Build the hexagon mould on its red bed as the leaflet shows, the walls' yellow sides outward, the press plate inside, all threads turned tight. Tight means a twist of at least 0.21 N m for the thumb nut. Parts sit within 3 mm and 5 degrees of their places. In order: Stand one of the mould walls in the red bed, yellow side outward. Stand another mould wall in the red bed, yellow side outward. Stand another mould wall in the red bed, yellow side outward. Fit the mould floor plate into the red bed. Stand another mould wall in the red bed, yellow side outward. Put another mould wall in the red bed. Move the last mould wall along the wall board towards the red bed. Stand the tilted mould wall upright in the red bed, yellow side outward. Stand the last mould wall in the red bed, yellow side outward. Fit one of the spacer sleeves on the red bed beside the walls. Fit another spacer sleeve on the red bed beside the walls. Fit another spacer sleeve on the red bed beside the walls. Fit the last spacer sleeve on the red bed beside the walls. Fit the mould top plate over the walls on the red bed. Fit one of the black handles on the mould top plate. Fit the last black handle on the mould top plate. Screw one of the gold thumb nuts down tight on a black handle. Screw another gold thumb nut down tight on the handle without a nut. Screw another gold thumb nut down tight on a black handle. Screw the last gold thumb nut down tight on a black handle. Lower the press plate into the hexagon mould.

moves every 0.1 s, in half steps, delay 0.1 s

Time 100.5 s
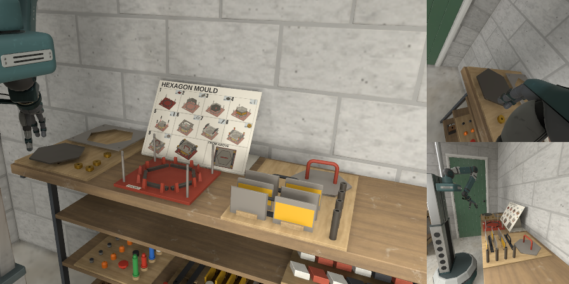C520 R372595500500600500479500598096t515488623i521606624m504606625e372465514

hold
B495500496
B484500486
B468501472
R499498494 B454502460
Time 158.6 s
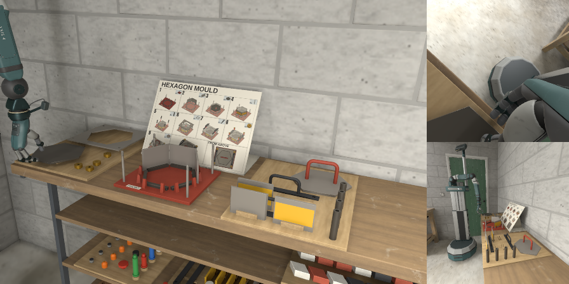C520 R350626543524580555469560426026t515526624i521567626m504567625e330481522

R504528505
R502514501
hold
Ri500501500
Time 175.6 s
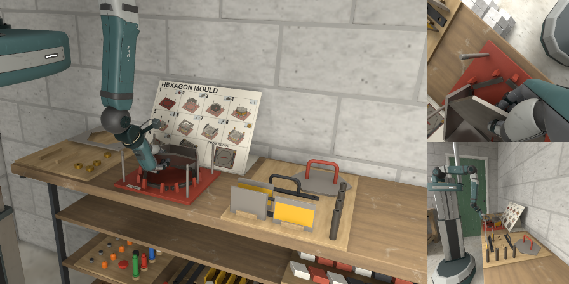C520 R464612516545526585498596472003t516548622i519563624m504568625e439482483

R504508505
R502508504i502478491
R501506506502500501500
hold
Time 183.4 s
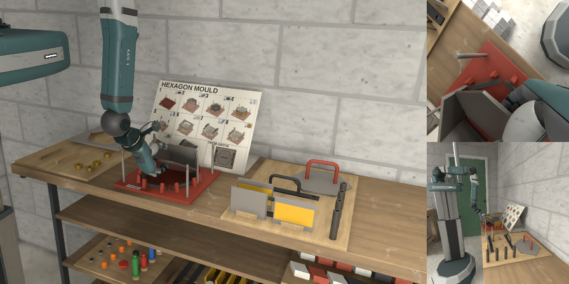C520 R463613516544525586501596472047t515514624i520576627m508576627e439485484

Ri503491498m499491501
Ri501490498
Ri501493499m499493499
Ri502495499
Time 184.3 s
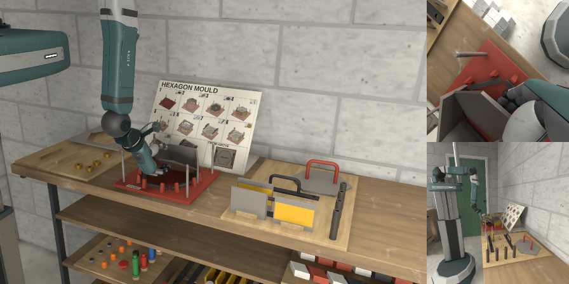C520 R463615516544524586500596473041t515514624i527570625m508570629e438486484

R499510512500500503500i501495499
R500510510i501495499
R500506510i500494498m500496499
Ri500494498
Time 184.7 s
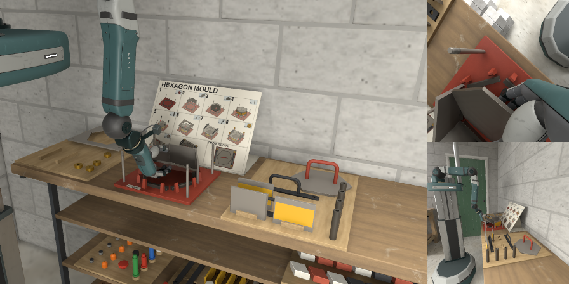C520 R463617518544525586499596472040t515514624i530568625m508569628e438488484

Ri499494498
Ri499494499
Rt500504500i500496499m498496499
Rt500507500i492502501m496493497
Rt500507500i490503501
Rt500506500
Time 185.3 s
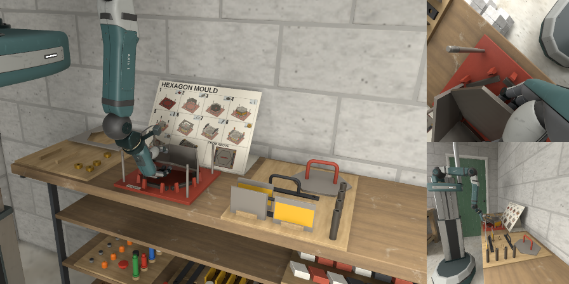C520 R463617518544525586499596473036t515519624i527570625m505569628e438488484

Rt500506500i496500500m499494498
Rt500505500i499500500
Rt500505500m500494498
Rt500505500
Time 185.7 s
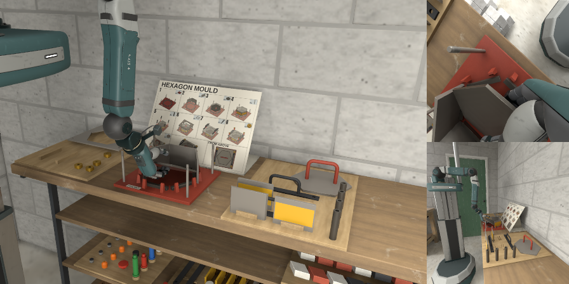C520 R463617518544525586499596472031t515525624i521572625m504571628e438488484

Rt500505500m500494498
Rt500504500i500499500
Rt500504500i500499500m500494498
R499498504t500504500i500499500m500494498
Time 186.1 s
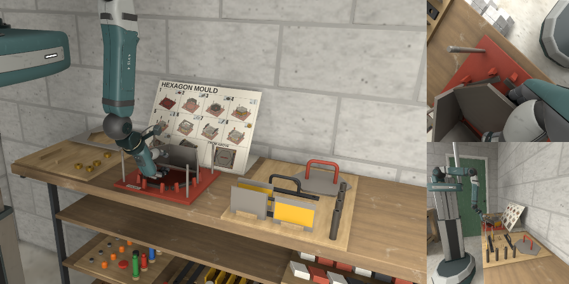C520 R463617518544525586499596472027t515531624i521574626m504572627e438488484

Rt500504500m500495498
Rt500504500
Rt500504500i500499500m500495498
Rt500504500m500496498
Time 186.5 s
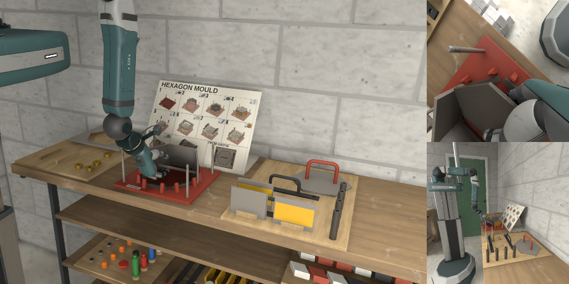C520 R463617518544525586499596472024t515536625i521575626m504574627e438488484

R499490504t500504500
R499480504t500504500m500497499
R499470504t500504500i500498500m500497499
R499466502t500502499i500495499m500495498
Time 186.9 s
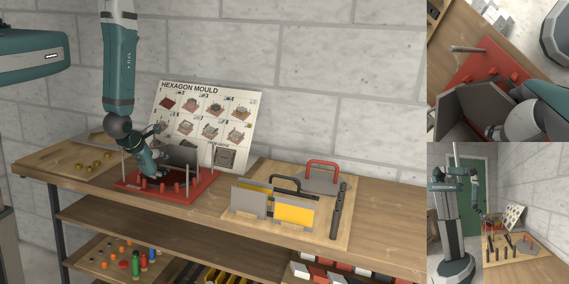C520 R463615518544525586499596472023t515540625i521578626m504577627e438485484

R498466499t501513494i499486497m500490497
R498470499t503525487i499477495m501484496
R499476502t504531481i499472492m501482495
Rt504523486
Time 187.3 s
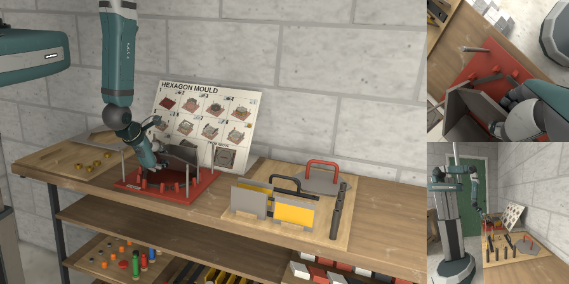C520 R463609518544525586499596472006t516552620i521572625m504573625e437480484

hold
Rm500486495
hold
R498496499505500496500
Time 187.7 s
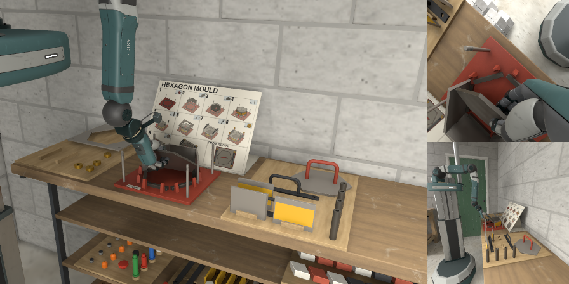C520 R463609518544526586499596472005t516553620i521572625m504573625e437479484

R496498495509500494500
R493500492514500491500
R492500491520500487500
R492500491520500487500
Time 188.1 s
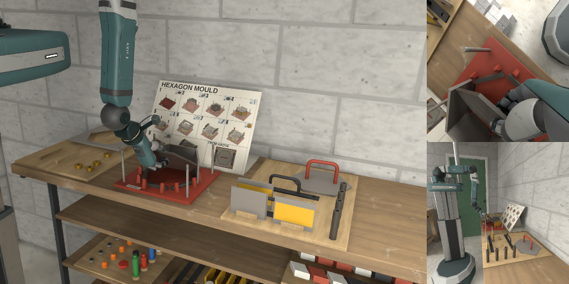C520 R463609518545519587502597478005t516553620i521572625m504573625e438484484

R492500494518500489500
R496500499513500492500
R500502507
R503502512504500498500
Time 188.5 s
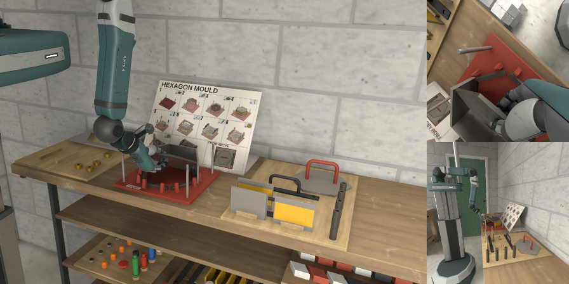C520 R462609517546508589508599487005t516553620i521572625m504573625e438489484

R503504510
R502504507
R502506504
R502506504
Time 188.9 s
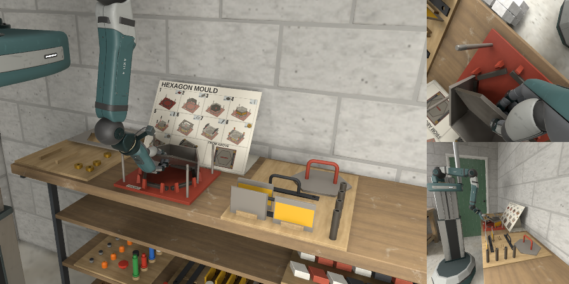C520 R462611518545507589508599487005t515553620i521571624m504573625e437491485

hold
hold
hold
Rt501480505i500502500m500498501
Rt506475505i500504500m500497502
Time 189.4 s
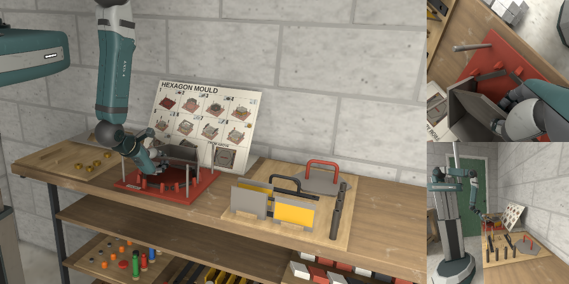C520 R462612518546507589509599487004t515552620i521570624m504572625e437492484

Rt511464506i500505500
Rt503465503i500503500m501497502
R500498503501500498500t495470500i500498500m501493499
Rt491483499i500493500m501489497
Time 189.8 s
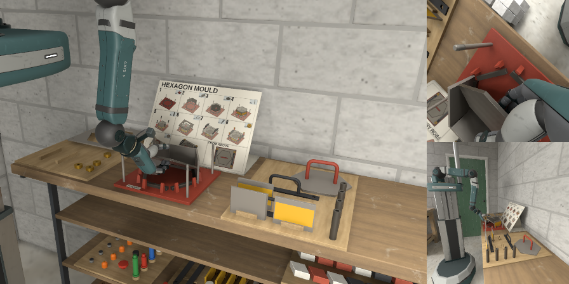C520 R462612519545507589509599488048t523513627i521576624m504575628e437492485

Ri500489499m501489495
Ri500486498m501489496
Rt499500499i500485497
Ri500485497
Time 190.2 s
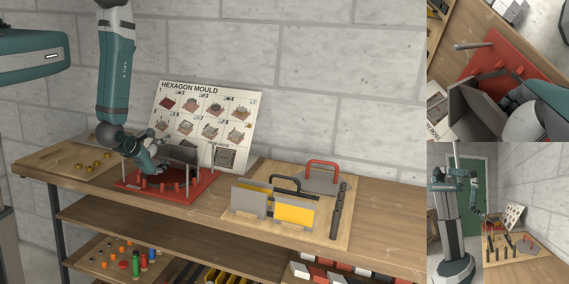C520 R462612519545507589509599488055t515501626i521571625m505571626e437492485

Ri499488497m500492497
Ri499491497
Ri499496498
R499496502500500500500i499500498
R499500502495500504500i499503499
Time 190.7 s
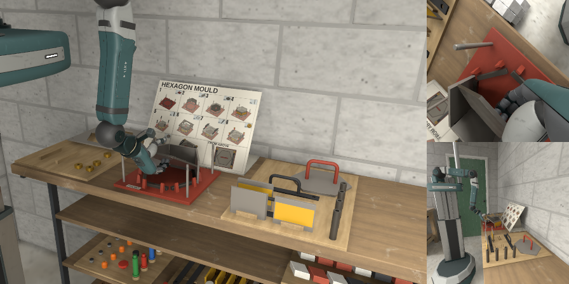C520 R463612519545506589509599488051t515502625i521568623m505568625e437492485

R498504503488500509500i500506500
R498510503482498511500i501508502
R496510505478498513500i502506503
R496504502475500516500i501500502
